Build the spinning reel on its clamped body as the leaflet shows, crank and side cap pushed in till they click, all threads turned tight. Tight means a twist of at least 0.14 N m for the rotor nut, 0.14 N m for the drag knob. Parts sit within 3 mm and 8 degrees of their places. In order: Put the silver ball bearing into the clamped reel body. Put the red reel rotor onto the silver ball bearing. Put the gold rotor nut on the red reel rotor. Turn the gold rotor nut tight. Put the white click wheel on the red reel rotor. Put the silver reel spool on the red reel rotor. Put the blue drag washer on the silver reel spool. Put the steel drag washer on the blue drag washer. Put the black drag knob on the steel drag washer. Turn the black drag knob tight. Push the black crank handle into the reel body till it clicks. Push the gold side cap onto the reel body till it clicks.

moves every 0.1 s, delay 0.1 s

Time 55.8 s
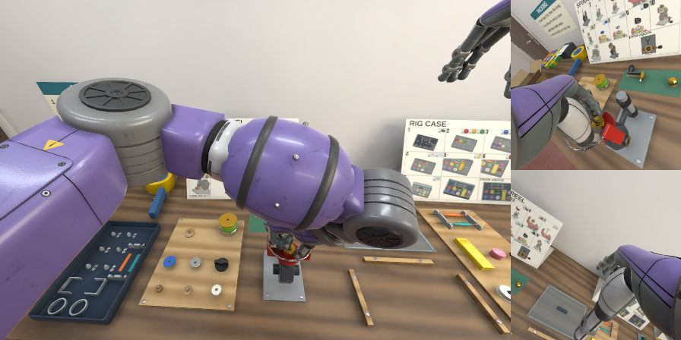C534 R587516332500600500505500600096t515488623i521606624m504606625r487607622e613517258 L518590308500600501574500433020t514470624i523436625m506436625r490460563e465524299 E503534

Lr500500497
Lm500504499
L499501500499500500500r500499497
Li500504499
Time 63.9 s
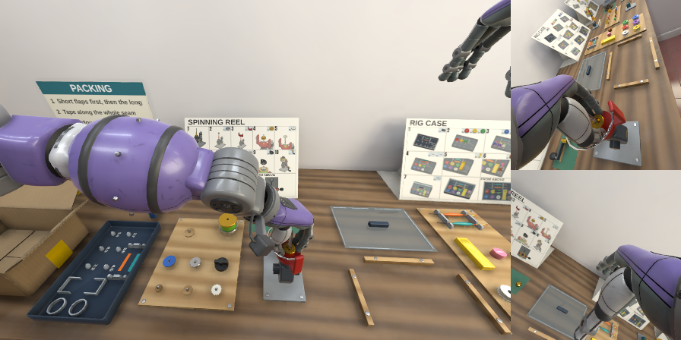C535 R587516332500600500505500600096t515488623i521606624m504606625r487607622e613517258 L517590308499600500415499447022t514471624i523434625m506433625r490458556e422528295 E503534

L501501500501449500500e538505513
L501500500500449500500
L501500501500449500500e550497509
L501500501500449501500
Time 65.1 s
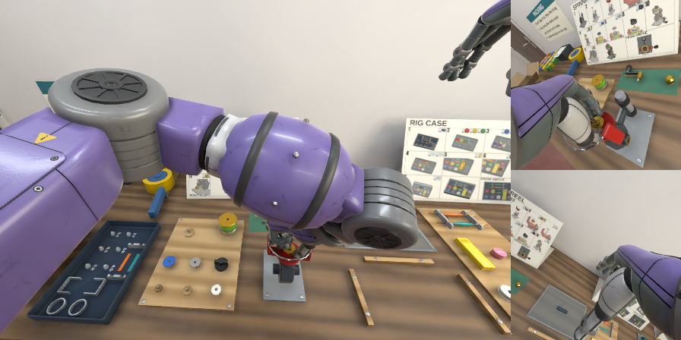C534 R587516332500600500505500600096t515488623i521606624m504606625r487607622e613517258 L518590308500600500567500426020t514470624i523436624m506435625r490460563e464520298 E503534

L498501501499551501500t501489497r500500497
L499501501500552500500t499489497r500499497
L499501501500552500500
L498501501500552500500i500504499r500499498e451499493
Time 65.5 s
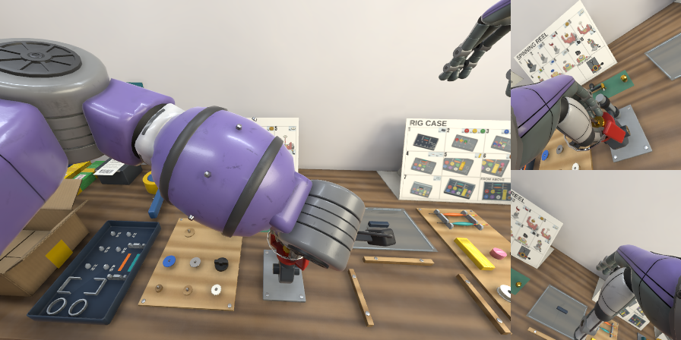C534 R587515332500600500505500600096t515488623i521606624m504606625r487607622e613517258 L518590308500600500501500400018t516470624i523437625m506437624r490459559e448516298 E503534

L498501501500552500500
L498501501500550500500
L498501501499547500500t498489497r499499499e472494490
L498501501499542500500
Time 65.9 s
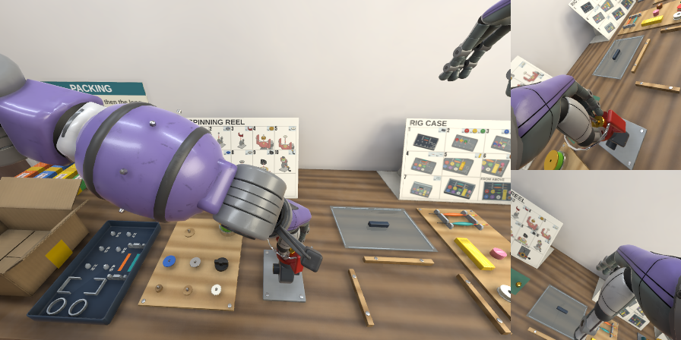C534 R587515332500600500505500600096t515488623i521606624m504606625r487607622e613517258 L517590308499600500432499427018t516469624i524437625m507436624r490459557e430516295 E503534

L499501501500536499500
L499500502500532499500
L500500503501531499500e493524504
L501501502501534499500e489548507
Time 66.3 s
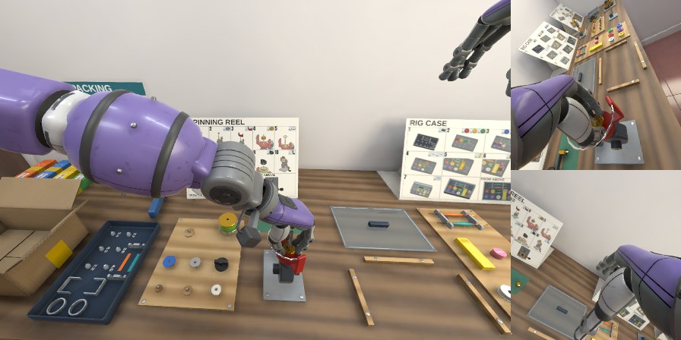C534 R587515332500600500505500600096t515488623i521606624m504606625r487607622e613517258 L517590308499600500404499473018t515468624i524436625m507435624r489458556e426513293 E503534

L500500502500537499500t497490497i499505499r500499499e497557508
L500501502499541500500
L500501502500545500500
L501500502500542499500t499494498i499503499m500503499
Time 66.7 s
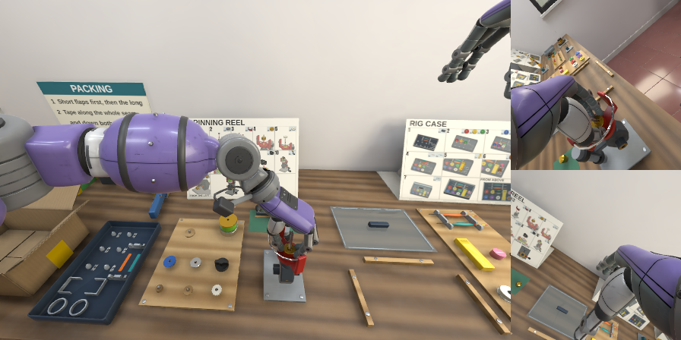C534 R587516332500600500505500600096t515488623i521606624m504606625r487607622e613517258 L517590308499600500404499527018t515469624i524436625m507435624r489457555e425533296 E503534

L501500502500523499500t500499500i500501500m500501500
L501499501500500500500t501501500i500499500m500499500r500501501
L500500501500474500500t500502500i500499500m500498500
L500500501501459500500i500499500e471483491
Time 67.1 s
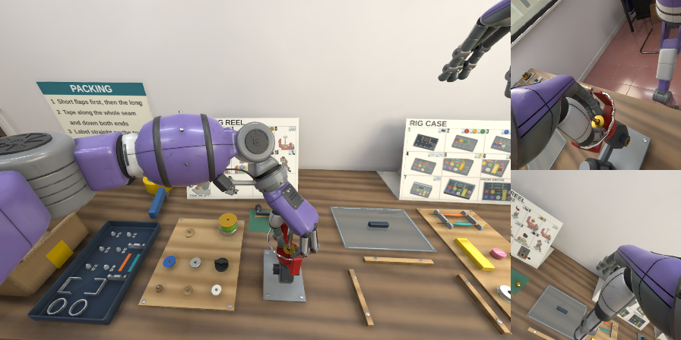C534 R587516332500600500505500600096t515488623i521606624m504606625r487607622e613517258 L517590308500600500418500557020t515470624i524435625m507435625r489457555e432538298 E503534

L500499499501458499500e477471491
L500499499500461499500m500501500
L500499500500464499500e495469494
L500500499500465500500e497484496
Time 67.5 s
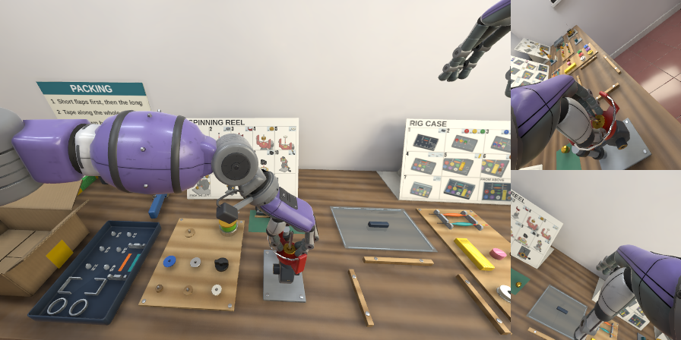C534 R587516332500600500505500600096t515488623i521606624m504606625r487607622e613517258 L517590309499600500400499500023t515471624i524434625m507433624r489458556e423528295 E503534

L500500498499466500500e497508500
L500500500500462499500e500523503
L500500501500456500500
L501499501501451500500
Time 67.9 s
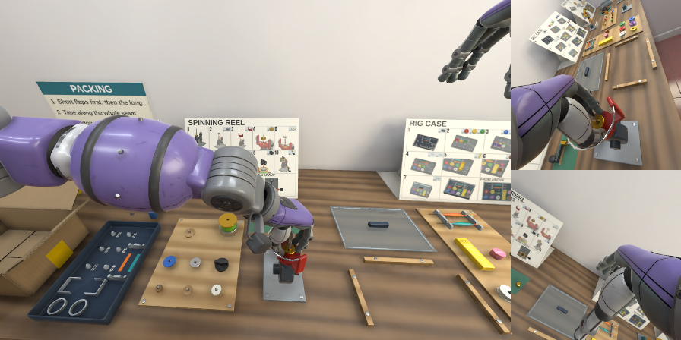C534 R587516332500600500505500600096t515488623i521606624m504606625r487607622e613517258 L517590308499600499413499450022t515471624i524434625m507434625r489458556e422528294 E503534

L501500500501449500500
L501500500501449500500e544501512
L501500500500449500500e552493509
L501500500500450501500t501499500
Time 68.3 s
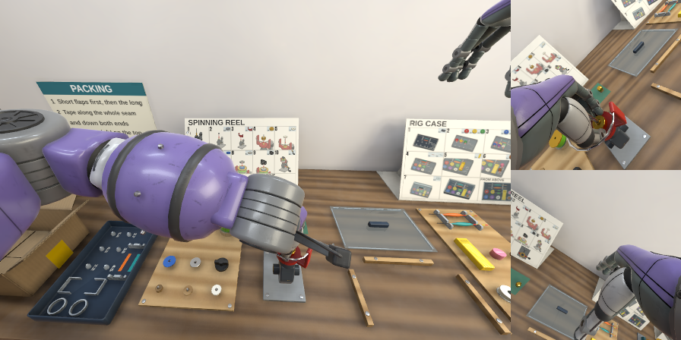C534 R587516332500600500505500600096t515488623i521606624m504606625r487607622e613517258 L517590308501600500471500404023t515472624i524434625m507434625r489458556e436531299 E503534

L500500500500450502500e551494502
L500501500500450501500t501498500e550478497
L500501500500449501500e547470493
L500500500500461501500t500499500m500499501r501502510
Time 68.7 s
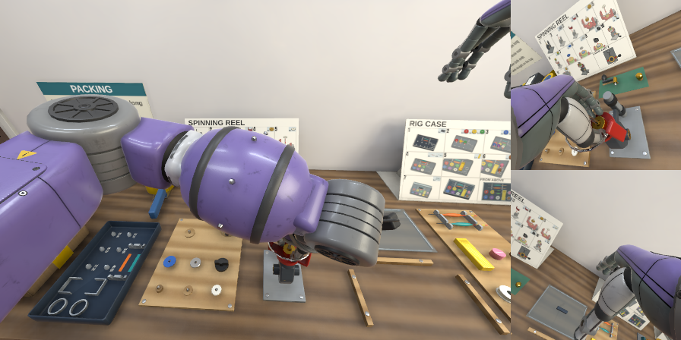C534 R587516332500600500505500600096t515488623i521606624m504606625r487607622e613517258 L518590308501600500545500411023t515472624i524434625m507434625r489458556e457526300 E503534

L500499500500480501500t500495499i499503499m500501500r501502509
L500501500t501490498i499505499m499504499r500501505
Lt502488497i499506499m499505498r500499498
Lr500500497
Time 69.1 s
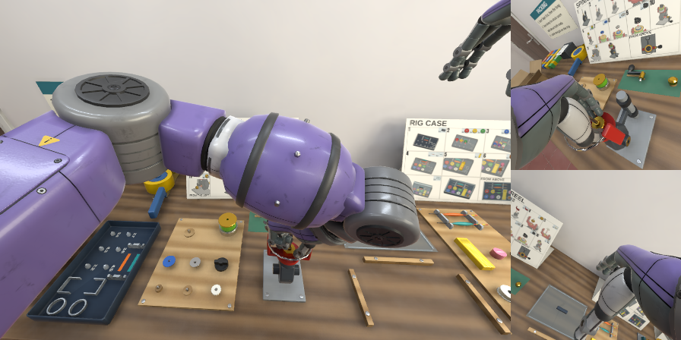C534 R587515332500600500505500600096t515488623i521606624m504606625r487607622e613517258 L518590308500600500574500433020t514471624i523436625m507435625r490460563e465523299 E503534

Lt501488497i499506499m500505499r500500497
Lr500499497
Lt502480493i499509497m500508497r500499498
Lt503469487i498514495m499513495r500499498
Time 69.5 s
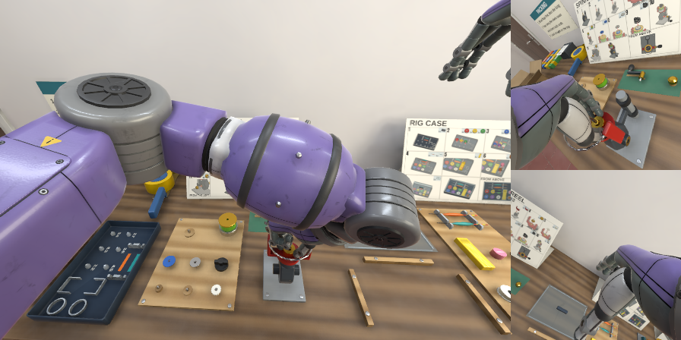C534 R587515332500600500505500600096t515488623i521606624m504606625r487607622e613517258 L518590308500600500574500433018t515470624i523437625m506436624r490460559e465523299 E503534

L499501500500512500500t503468486i498515494m499513494r500499498e494488499
L499501500500534500500t503468486m500514494
L498501500499550500500i498515494r500499499e466483500
L498501501499556500500r500499499
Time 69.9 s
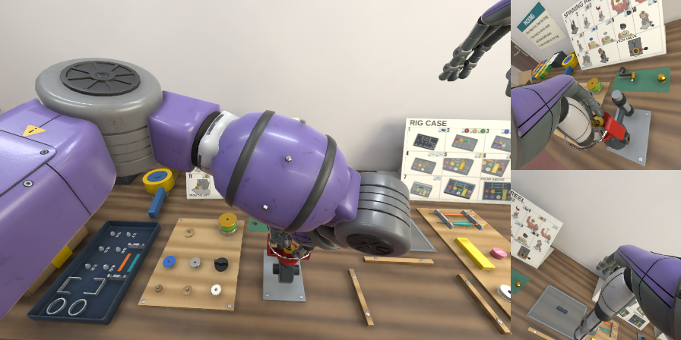C534 R587516332500600500505500600096t515488623i521606624m504606625r487607622e613517258 L518590308500600501557501418016t515469624i524438625m505437624r490458557e462519299 E503534

L498501501500550500500
L498501500500539500500e464495497
L499501501500530500500
L499501501500527500500
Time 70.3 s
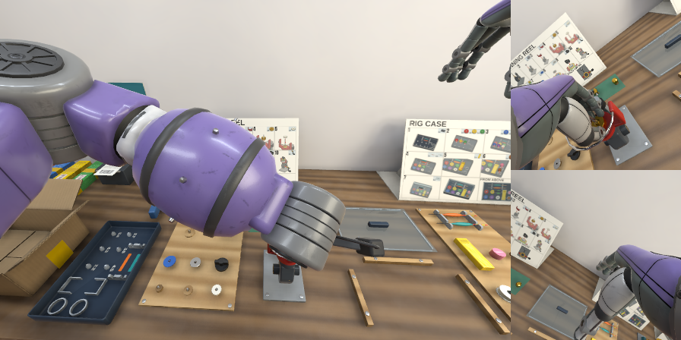C534 R587516332500600500505500600096t515488623i521606624m504606625r487607622e613517258 L518590308500600500489500401016t515469624i525439624m507437624r490457556e445515298 E503534

L498501501500527500500
L499501501500527500500e475500495
L499501501500527500500
L499501501500527500500
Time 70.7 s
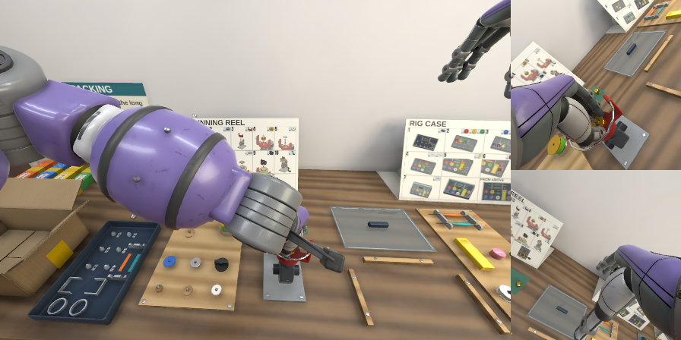C534 R587516332500600500505500600096t515488623i521606624m504606625r487607622e613517258 L518590308500600500451500413016t515469624i525439624m507437624r490457556e435515296 E503534

L499501501500527500500e483496494
L499501501499528500500
L499501500499528500500
L500501499500527500500t499469486i496517494m499512495
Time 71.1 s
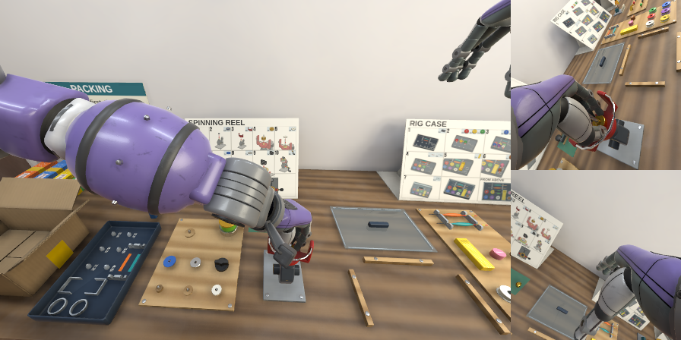C534 R587516332500600500505500600096t515488623i521606624m504606625r487607622e613517258 L517590308499600500420499439016t517469624i525437625m507438624r490457556e428514294 E503534

L500501499500523500500e500491497
L500501499500516500500
L500501500500511500500
L500501500499509500500t495470487i498519493
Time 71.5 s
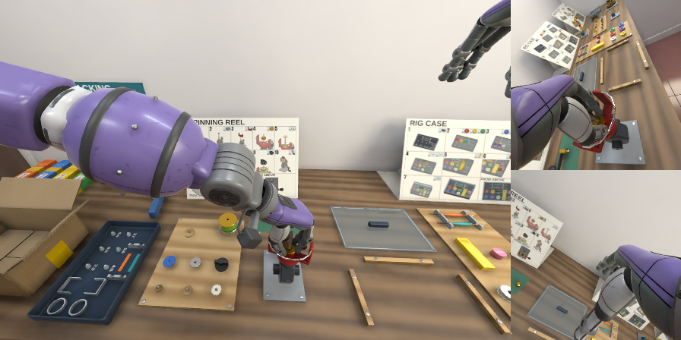C534 R587516332500600500505500600096t515488623i521606624m504606625r487607622e613517258 L517590308500600501405500469016t519468623i523436625m506438624r490457556e427511292 E503534

L500501500499509500500e498504501
L500501500500509500500
L500501500500510500500t493471487
L500500500500499500500
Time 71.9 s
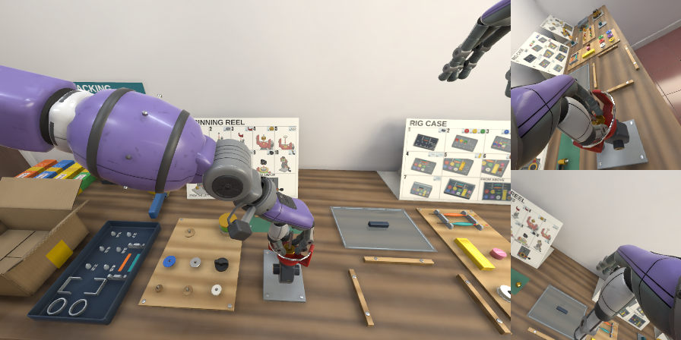C534 R587516332500600500505500600096t515488623i521606624m504606625r487607622e613517258 L517590309500600500401500483015t520468623i523436625m505438624r490457556e426514293 E503534

Lt492471487
hold
Lt492471487i498518493
hold
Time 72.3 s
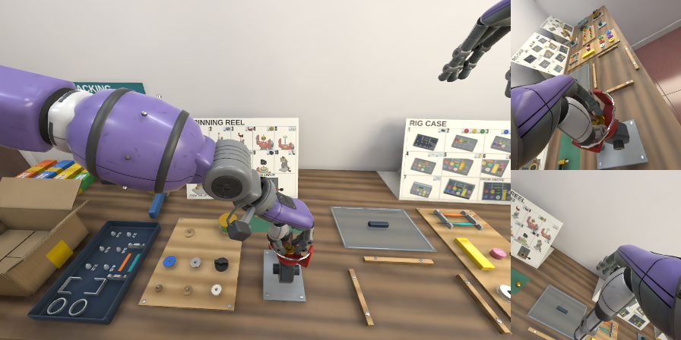C534 R587516332500600500505500600096t515488623i521606624m504606625r487607622e613517258 L517590308500600500402500480016t519468624i524436625m506438624r490457556e426512293 E503534

Lt493474490i498515495m500510496
Lt496489496i498506498m500504498
Lt501500500i499499500m500499500
Lt500501500i499498500
Lt500502500i499498500m500498500
Lt499502500i500498500m500498500
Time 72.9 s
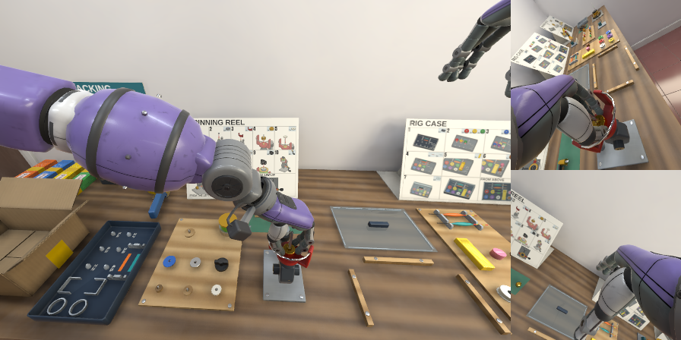C534 R587516332500600500505500600096t515488623i521606624m504606625r487607622e613517258 L517590309500600500402500480020t520470624i524434625m505436625r490457556e426512293 E503534

Lt499502500i500498500m500497500
Li500498500
Lt499502499i500499500m500499500
hold
hold
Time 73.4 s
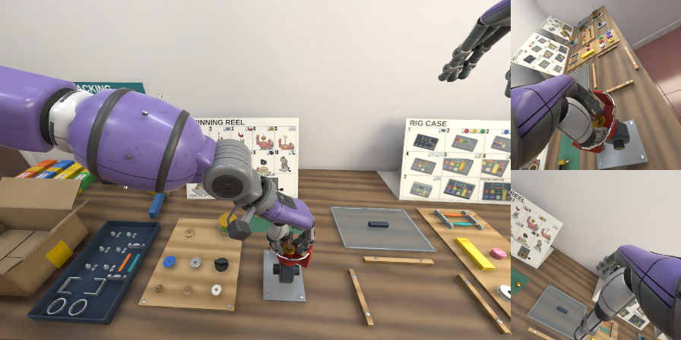C534 R587516332500600500505500600096t515488623i521606624m504606625r487607622e613517258 L517590309500600500402500480024t519471623i524432625m505434625r490457556e426512293 E503534

Lt500502500
Lt496502501i500501500m501499500r500503510
Lt497496500i500503499m501502499r500502509
Lt498490498i499506498m500505498r500501504
Lt498503501i500499500m500499501r500500503
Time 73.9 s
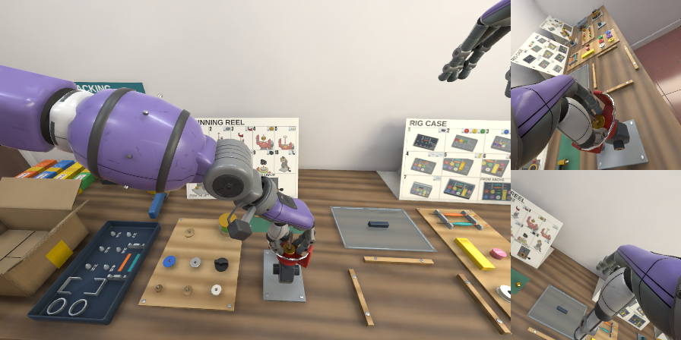C534 R587516332500600500505500600096t515488623i521606624m504606625r487607622e613517258 L517590308500600500402500480024t517472623i524433625m506433624r490460563e426512293 E503534

L500500500500491500500e500501500
L501501499499479500500t498507502i500497501m501496502e498505501
L501501499499472500500i500499501e496513503
L500501499500467500500t499504501
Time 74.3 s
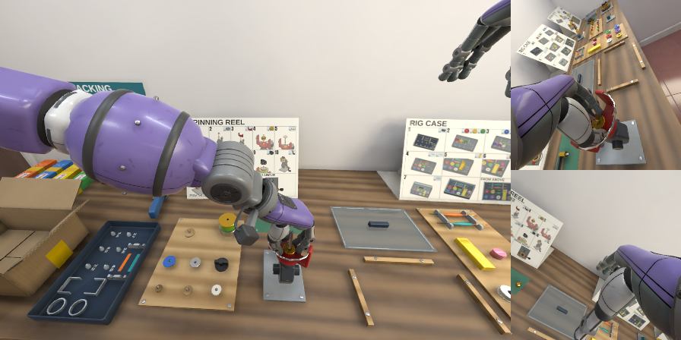C534 R587516332500600500505500600096t515488623i521606624m504606625r487607622e613517258 L517590308500600500406499466026t515473624i524433625m506433625r490460566e426513293 E503534

L500501500501469500500m500499500
L501501500501482500500t500502500
hold
L500501500500499500500t501500499
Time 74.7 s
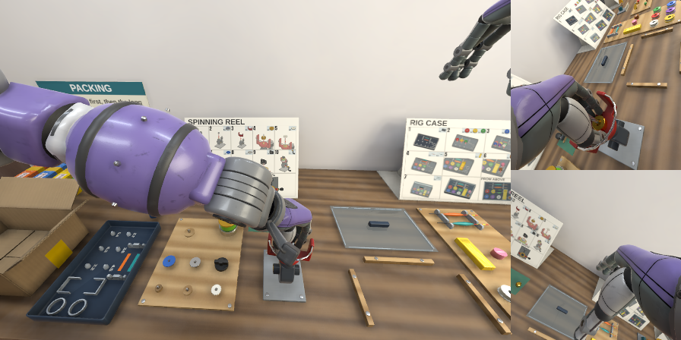C534 R587515332500600500505500600096t515488623i521606624m504606625r487607622e613516258 L517590308500600500427500432029t514476625i524433626m507432625r490460566e428517294 E503534

hold
hold
Lt501496500i500504500m500504500
Lt500490500i500506500m500509500
Lt500489500m500511500
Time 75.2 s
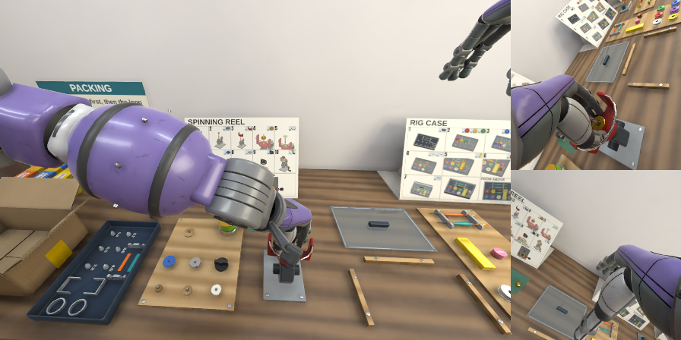C534 R587515332500600500505500600096t515488623i521606624m504606625r487607622e613516258 L517590308500600500427500431025t515473624i524434626m507434625r490460566e428517294 E503534

Lt500501500i500506500m500505500
L500501500t501492497i499505498m499503498
Lt502478492i498511496m499509495r500500497
Lt504466486i497516493m499514492
